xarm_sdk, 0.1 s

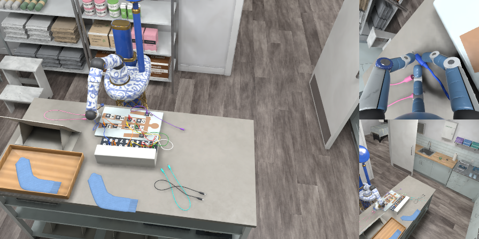R 384 -127 16, -66 -26 -71, 65 27 -71, 17, tips 0 -17 147, 15 6 146, -15 6 145. Base. Camera 1869 645 1796, -64 -6 -76, -11 99 1
arm.set_servo_cartesian([384.2, -126.5, 15.9, -135.0, -0.5, 112.0])
arm.set_gripper_position(102)
arm.move_thumb(0.0, -17.0, 146.5)
arm.move_index(15.1, 5.7, 145.7)
arm.move_middle(-15.3, 5.6, 145.4)
base.move(0.0, 0.0, 0.0)

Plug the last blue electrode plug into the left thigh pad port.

arm.set_servo_cartesian([383.3, -126.4, 10.6, -135.0, -0.6, 112.0])
arm.set_gripper_position(64)
arm.move_thumb(0.0, -12.0, 146.5)
arm.move_index(11.1, 6.7, 146.7)
arm.move_middle(-11.3, 6.6, 146.4)
base.move(0.0, -0.1, 0.0)
